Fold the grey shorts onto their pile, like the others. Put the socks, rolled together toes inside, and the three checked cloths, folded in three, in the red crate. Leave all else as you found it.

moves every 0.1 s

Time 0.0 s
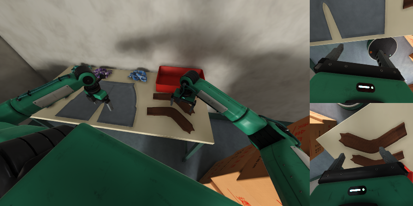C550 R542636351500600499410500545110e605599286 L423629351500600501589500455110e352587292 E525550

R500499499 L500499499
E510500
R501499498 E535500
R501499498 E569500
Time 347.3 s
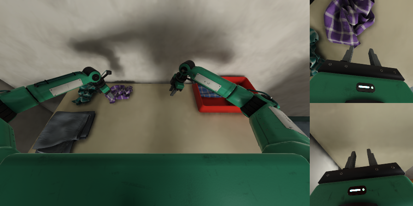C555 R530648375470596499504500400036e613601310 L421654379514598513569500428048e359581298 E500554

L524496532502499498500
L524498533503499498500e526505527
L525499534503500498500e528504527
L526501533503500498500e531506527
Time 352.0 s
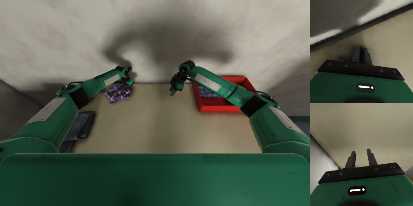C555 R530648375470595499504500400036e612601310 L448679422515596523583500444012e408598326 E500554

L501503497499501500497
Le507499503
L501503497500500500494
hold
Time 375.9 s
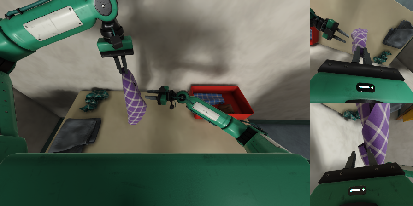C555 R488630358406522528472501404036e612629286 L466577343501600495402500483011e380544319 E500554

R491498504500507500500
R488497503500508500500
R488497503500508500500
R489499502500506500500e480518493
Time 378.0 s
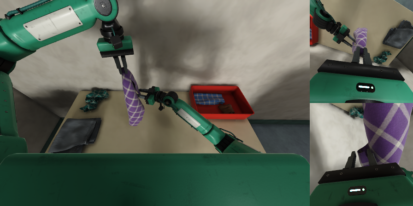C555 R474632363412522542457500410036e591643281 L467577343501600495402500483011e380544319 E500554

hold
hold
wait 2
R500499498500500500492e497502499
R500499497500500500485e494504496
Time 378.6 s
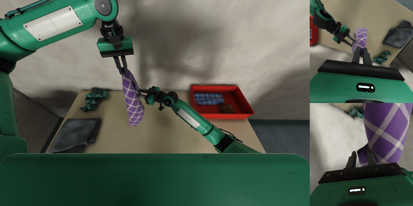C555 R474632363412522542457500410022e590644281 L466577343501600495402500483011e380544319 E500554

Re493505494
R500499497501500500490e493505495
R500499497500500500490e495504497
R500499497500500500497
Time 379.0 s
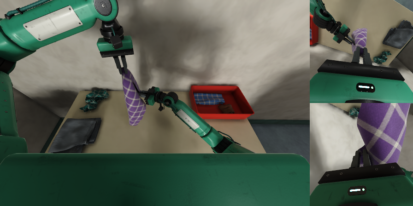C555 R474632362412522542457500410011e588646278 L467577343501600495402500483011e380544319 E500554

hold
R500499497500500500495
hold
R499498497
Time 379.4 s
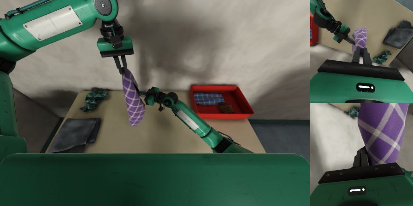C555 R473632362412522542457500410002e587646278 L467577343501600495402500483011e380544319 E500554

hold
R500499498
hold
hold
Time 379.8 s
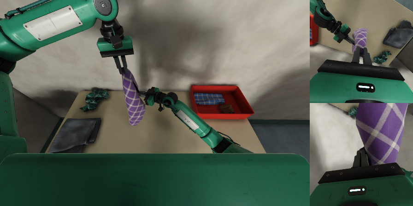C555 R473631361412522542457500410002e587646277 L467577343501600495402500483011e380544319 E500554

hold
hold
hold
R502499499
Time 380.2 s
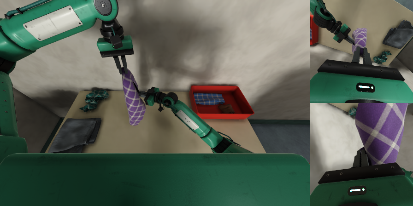C555 R473631361412522542457500410002e587646277 L467577343501600495402500483011e380544319 E500554

hold
hold
hold
hold
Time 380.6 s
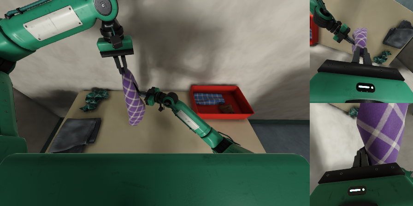C555 R473631361412522542457500410002e587646277 L467577343501600495402500483011e380544319 E500554

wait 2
R504498498500499499500
R510497498499498497500 L500499500500499500500
R519494498498497495500 L500499502
R525491498498495493500 L500500504500498500500
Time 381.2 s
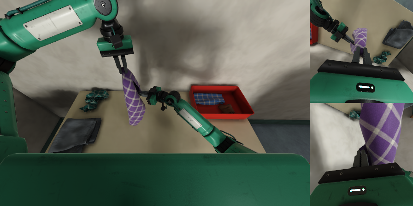C555 R478630361412527540459501409002e592644279 L466577344501600495402500482011e380544319 E500554

R531489498497493490500e531475520 L499500506501498500500
R533487498496492489500e532471523 L498500507501498500500
R532486499496492488500 L498500508500498500500
R528484499496492488500 L498501508500498500500
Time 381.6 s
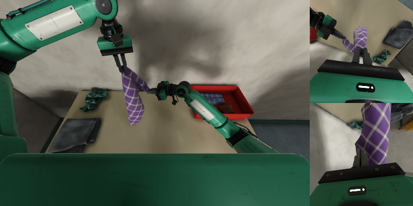C555 R491625360414542529469501405002e604633287 L465577347501600495402500479011e380544319 E500554

R526483500497492488500 L498501509
R525483501498492487500 L497502510
R524482503498493487500 L497502510
R523480504497493487500 L498502511
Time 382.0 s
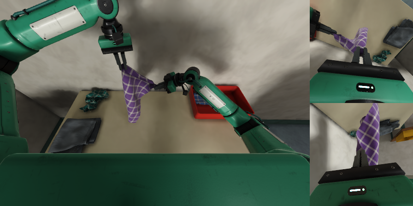C555 R502618361421558517480502402002e611621296 L464578352501600495403500478011e381545320 E500554

R520480505498493487500 L498502512
R517480506498493487500 L497503512
R514480506498493487500 L497503512
R512478506499494486500 L497503513
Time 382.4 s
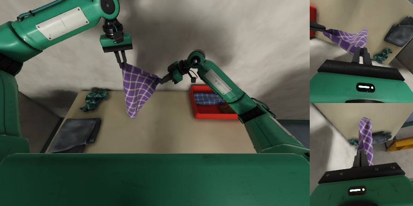C555 R510609364432573507491501400002e612609306 L463580358501600495403500478011e382547321 E500554

R511477507500495486500 L498503514
R510477508500495486500 L498503515
R509477509500495486500 L498504515e506500504
R508477510500495486500 L497504516
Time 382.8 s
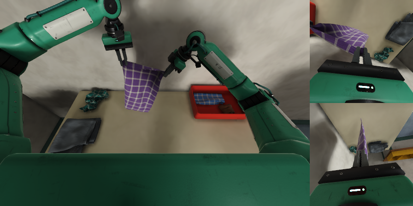C555 R514600367448586502498501400002e608595315 L463582365501600495402500478011e384547322 E500554

R506478512500496486500 L497504517
R504480513501496486500 L497504518
R503481516501496486500e481463519 L498504520
R502483518501496486500e483457517 L498504522
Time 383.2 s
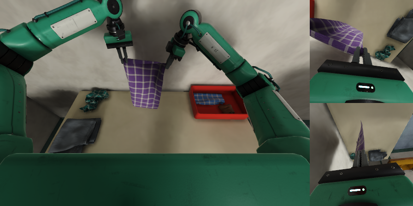C555 R517591374467595499505500400002e601581324 L462584373501600495403500478011e387548324 E500554

R501484518501497487500e484456514 L498503521
R501487516502498489500e484463511 L498503518
R500490511502498492500e488471507 L499502512
R500494506501499495500e491483504 L499501507
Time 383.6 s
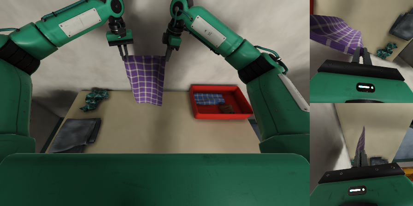C555 R517586381484599499509500400002e596564328 L461586382501600495403500478011e390549325 E500554

R500497502e495491502 L500499502
Re497499501
R501499499
hold
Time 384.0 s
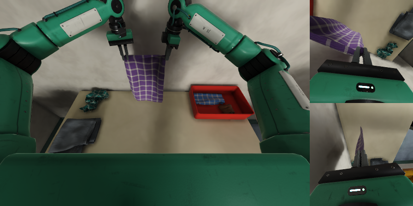C555 R517585382485599499509500400002e595562329 L461586383501600495402500478011e390549326 E500554

L500499499
hold
hold
hold
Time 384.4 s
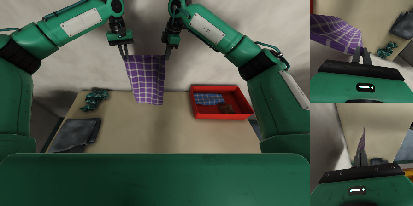C555 R517585382485599499509500400002e595562329 L461586383501600495402500478011e391549326 E500554

R501499498
hold
hold
hold
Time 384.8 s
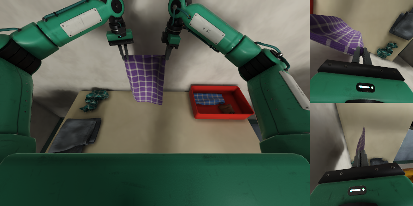C555 R517585382485599499509500400002e595563329 L461586383501600495402500478011e391549326 E500554

hold
hold
hold
hold
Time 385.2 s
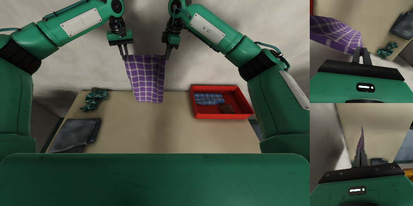C555 R517585382485599499509500400002e595563329 L461586383501600495402500478011e391549326 E500554

hold
hold
hold
hold
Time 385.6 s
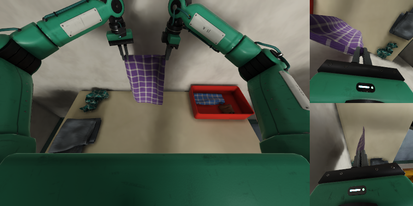C555 R517585382485599499509500400002e595563329 L461586383501600495402500478011e391549326 E500554

hold
hold
hold
hold
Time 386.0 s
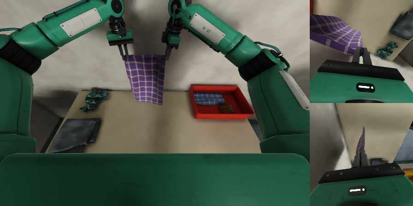C555 R517585382485599499509500400002e595563329 L461586383501600495402500478011e391549326 E500554

hold
hold
hold
hold
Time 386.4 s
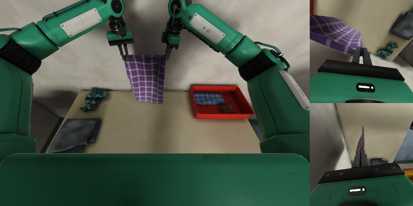C555 R517585382485599499509500400002e595563329 L461586383501600495402500478011e391549326 E500554

hold
hold
hold
hold
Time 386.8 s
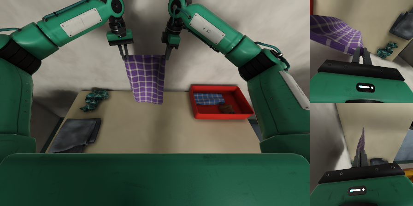C555 R517585382485599499509500400002e595563329 L461586383501600495402500478011e391549326 E500554

hold
hold
hold
hold
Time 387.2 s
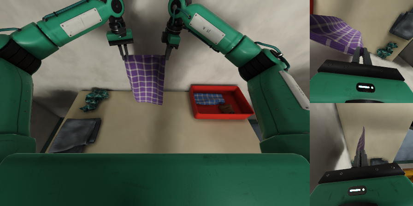C555 R517585382485599499509500400002e595563329 L461586383501600495402500478011e391549326 E500554

hold
hold
hold
hold
R501500501e498496501 L500500501500502500500
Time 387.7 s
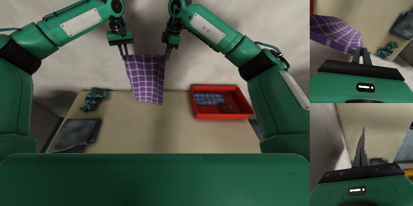C555 R517585382485599499509500400002e595563329 L461586383501600495402500478011e391549326 E500554

R501502505500499499500e497492501 L500502505500504500500
R501504512e493490503 L499505510500508500500
R501506517500498499500e490494504 L498508515501512500500
R502508521e486499505 L497510519501515500500
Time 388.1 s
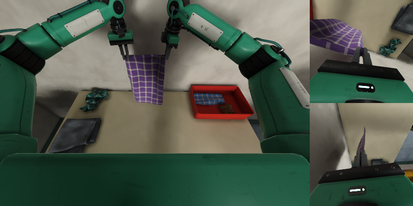C555 R517588387486599498511500401002e593559330 L460588388501600495401500490011e393550327 E500554

R502508523501498499500e485500505 L498510521500517500500
R502508523501497499500 L498511521500518501500
R502508522501497499500 L498510521501517501500
R502507521501498499500 L498509519501516500500
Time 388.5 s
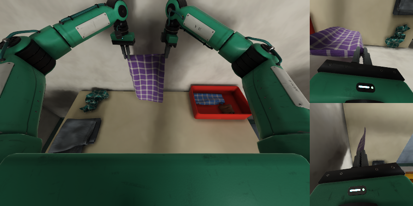C555 R518592397487599498514500401002e586559331 L460593397499600495401500516011e400552330 E500554

R502506519501498499500 L498508516501514500500
R502504513 L498506512501510500500
R502502507 L498504506501506500500
R501502500 L499504499500503501500
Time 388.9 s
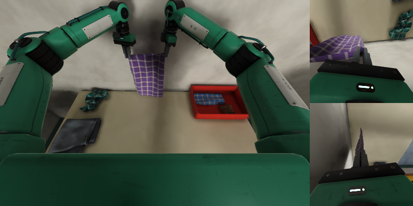C555 R518594404488599498516500401002e581559332 L460596403499600495405501532011e404553331 E500554

R501505494 L499505494500501501500
R502510487 L499510488500502500500
R502515482 L499515482500503500500
R501517477 L499518476500504501500e485509494
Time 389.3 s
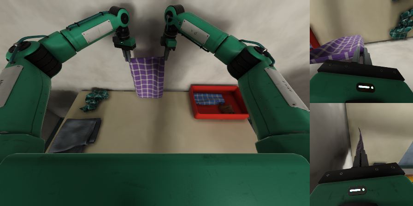C555 R518599400488599499516501401002e585562332 L459601399499600495407500536011e400556330 E500554

R501516473 L499517472500504501500e483508493
R502513469 L500513469500505500500e484507493
R502511466 L500510467500505500500e483507492
R502508465 L499507465500505500500e482506492
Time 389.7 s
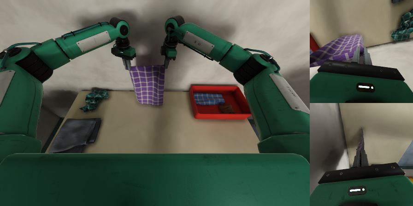C555 R518605388489599499516501401002e594567329 L459607387498600496410500543011e391558327 E500554

R501506465 L499507464500505500500e484505491
R501508466 L499508465499505500500
R501510467 L500510466499504500500
R501512468 L500512468
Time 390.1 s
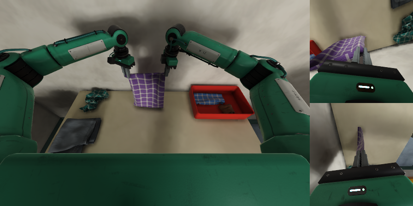C555 R518609375489599499516501401002e601571326 L459611374498600496413500550011e384561323 E500554

R501515469 L500515469
R502518470 L500518470
R501520471 L499520471
R501520471 L499521471
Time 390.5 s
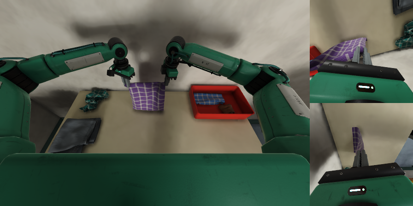C555 R517617363489599499516501401002e606576323 L459619362498600496413500550011e378565319 E500554

R501521472 L499521471500500501500e493507494
R501521472500499501500 L500521471
R502521472500498501500e507519491 L500521472
R502521472500498500500 L500521472
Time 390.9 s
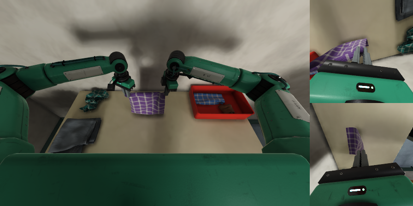C555 R517626352488599499517501401002e610583319 L458628351497600496414500551011e375569316 E500554

R501521473500497500500 L500522473
R501521474500497500500 L499522473
R501522474500497500500 L499522473
R501522473499497500500 L499522473
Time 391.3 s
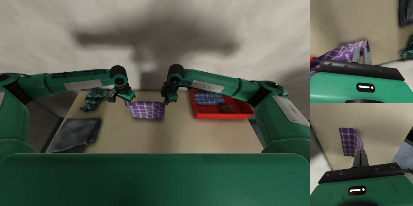C555 R517636341489599498521501402002e612589316 L458638340498600496414500551011e372574313 E500554

R501522473499497500500 L500523473
R501522474500497500500 L500522473
R501522473500496500500 L499522473
R501522473500496500500 L499522473
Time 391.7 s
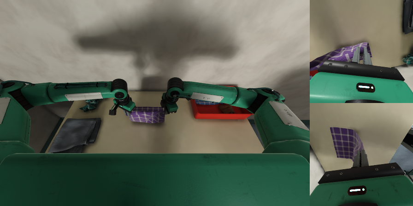C555 R517646331489599497526500403002e613595313 L458648330497600496414500551011e370580311 E500554

R501522474500496500500 L500522473
R501522474500496500500 L500523473
R502522474500495500500 L499523474
R501522474500495501500 L499522473
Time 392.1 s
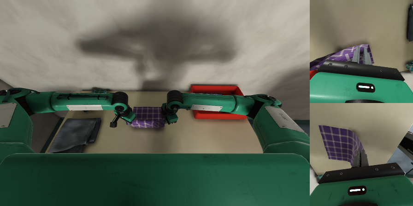C555 R517656321489599497532500405002e614601309 L458658320498600496414500551011e369586308 E500554

R501522473500496500500e502511492 L499522473
R501521473500496500500e501510493 L500522472
R501521473500495500500 L500522473
R501521473500495500500 L499521473
